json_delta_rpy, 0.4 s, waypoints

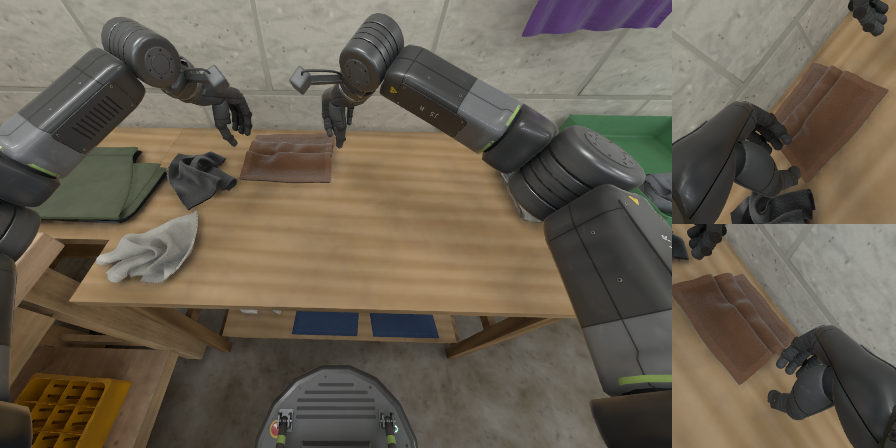R 634 2 935, 0 0 -100, 94 35 0, 29, tips 15 25 125, 21 69 125, 4 69 126, -13 70 122, -28 72 109. L 640 223 934, 0 -1 -100, -93 37 0, 30, tips 15 -25 124, 21 -69 125, 4 -69 125, -12 -70 121, -27 -72 109. Base. Head 0 46. Camera 144 1 1272, 59 0 -81, 0 -100 0

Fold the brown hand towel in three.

{"right": {"position": {"x": 42.5, "y": 46.5, "z": -61.3}, "rotation": {"roll": 0.2, "pitch": -0.8, "yaw": 0.7}, "grip": 0.31, "thumb": {"thumb_x": 0.1, "thumb_y": -0.6, "thumb_z": 0.2}, "index": {"index_x": 0.0, "index_y": 0.0, "index_z": 0.2}, "middle": {"middle_x": 0.0, "middle_y": -0.2, "middle_z": 0.0}, "ring": {"ring_x": 0.0, "ring_y": 0.1, "ring_z": -0.4}, "little": {"little_x": 0.1, "little_y": 0.0, "little_z": 0.0}}, "left": {"position": {"x": 43.8, "y": 14.2, "z": -60.7}, "rotation": {"roll": -0.1, "pitch": -0.5, "yaw": -0.5}, "thumb": {"thumb_x": 0.0, "thumb_y": -0.6, "thumb_z": -0.1}, "index": {"index_x": 0.0, "index_y": -0.1, "index_z": 0.0}, "middle": {"middle_x": 0.0, "middle_y": -0.2, "middle_z": 0.1}, "ring": {"ring_x": 0.0, "ring_y": 0.1, "ring_z": 0.0}, "little": {"little_x": 0.1, "little_y": 0.2, "little_z": 0.0}}, "base": {"forward": 0.0, "left": -0.1, "turn_left": 0.0}, "head": {"pan": -0.2, "tilt": 0.0}}
